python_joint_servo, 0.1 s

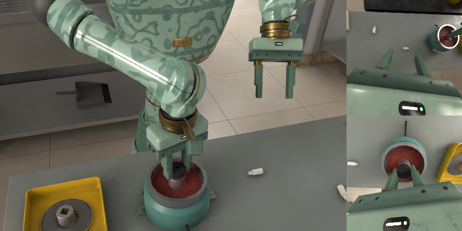R joints 80 19 -98 65 -122 89 5, 541 -129 108, -1 0 -100, 28 -96 0, 32. L joints 84 44 -102 126 61 -81 -78, 451 125 194, 56 -17 -81, -27 -96 2, 58. Torso joints 438. Camera 1011 -269 620, -77 21 -61, 27 96 1
right.servo_j([1.400, 0.324, -1.703, 1.127, -2.133, 1.551, 0.093])
right.gripper.move(0.032)
left.servo_j([1.468, 0.769, -1.783, 2.202, 1.062, -1.405, -1.354])
left.gripper.move(0.058)
torso.move(0.438)

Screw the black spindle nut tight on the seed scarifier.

right.servo_j([1.371, 0.315, -1.648, 1.108, -2.193, 1.582, 0.572])
right.gripper.move(0.000)
left.servo_j([1.467, 0.770, -1.782, 2.197, 1.062, -1.400, -1.360])
